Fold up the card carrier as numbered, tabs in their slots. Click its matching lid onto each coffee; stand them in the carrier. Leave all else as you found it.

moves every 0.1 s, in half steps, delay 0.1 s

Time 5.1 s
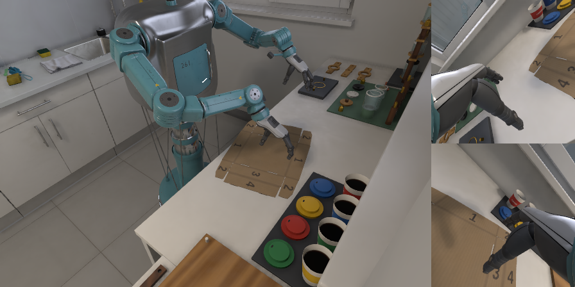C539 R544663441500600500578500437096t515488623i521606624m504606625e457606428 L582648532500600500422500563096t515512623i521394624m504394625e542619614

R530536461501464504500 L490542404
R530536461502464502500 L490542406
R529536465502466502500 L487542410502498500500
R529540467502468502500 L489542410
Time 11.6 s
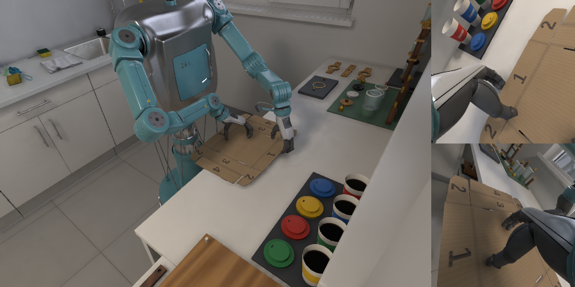C539 R512683488502600501599498511081t514498624i521594625m504595625e441622429 L552679467484594530455466583061t515491625i521414625m504416625e536626543

L489470516500524500500
R496522497t503505501 L486474518500530500500
Rt503506501 L481480523502534500500
L476486528502538500500
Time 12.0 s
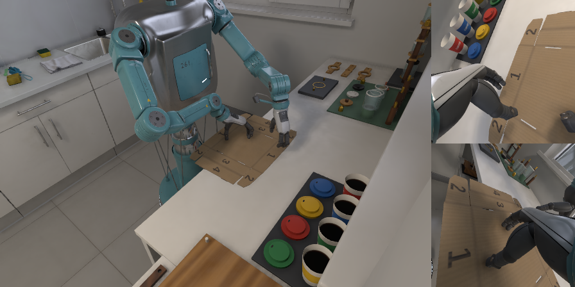C539 R512683488501600501599498511082t514497624i521594625m504594625e441621429 L550673471490594532471466590060t515491625i521416625m504416625e538627547

Rt503507501 L474498530500538502500
Rt503507502 L474508528500538502500
Rt504508502 L479518522502536500500
L484522517502532500500
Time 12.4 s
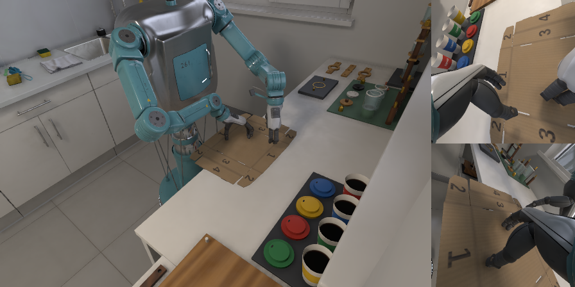C539 R512683488501600501599498511082t514497624i521594625m504594625e441621429 L545672476498594533494466594060t515491625i521416625m504416625e540628553

Rt504508501m500503502 L492516509500526502500
L502506500500520502500
Rt504508501 L507500497500516500500
Rt504509501 L507500497500516500500
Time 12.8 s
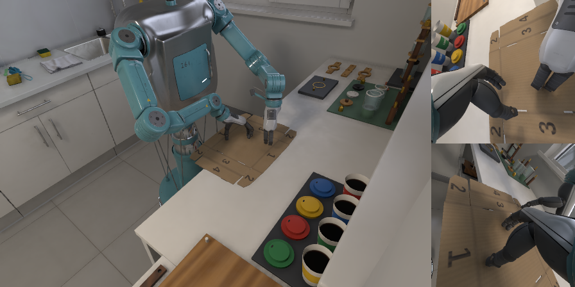C539 R512683488501600501599498511081t515498624i521594625m504594625e441621429 L543675478505594534515466593060t515491625i521416625m504416625e541629555

L506502499500518500500
Rm499503501 L507502497500518500500
L507500497500516500500
Rt504509501 L505500497500516500500
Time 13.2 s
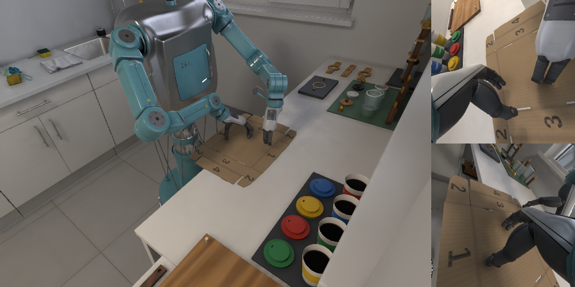C539 R512683488502600501599498511081t515498624i521594625m504594625e441621429 L544675478510594532526466590060t515491625i521416625m504416625e542627554

L505502497500516500500
Rt505510500 L505502497500518500500
L507500497500518500500
L505500497500516500500
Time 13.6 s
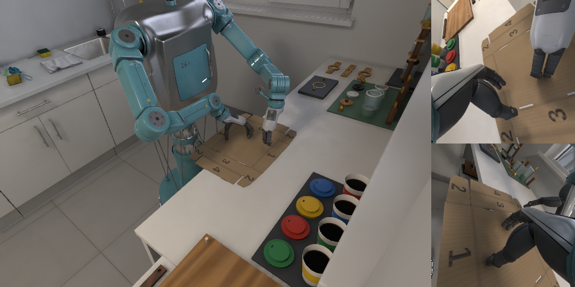C539 R512683488501600501599498511080t515499624i521594625m504595625e441621429 L545675477514594531537466586060t515491625i521416625m504416625e542626553

Rt504509501 L505502497502516500500
L505502497502516500500
L505500497500518502500
R496524497t503506501 L505500497500518500500
